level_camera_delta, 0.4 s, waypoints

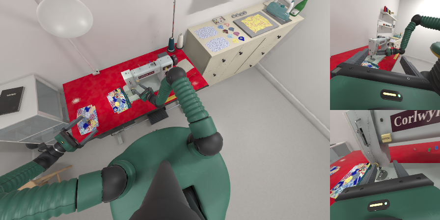R -228 782 502, -72 24 65, 67 0 74, 56. L -435 608 149, 63 7 77, 77 9 -63, 110. Camera 858, 0 93 36, 100 0 0

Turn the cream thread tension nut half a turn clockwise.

R500514504499501498499 L499501502500500500500
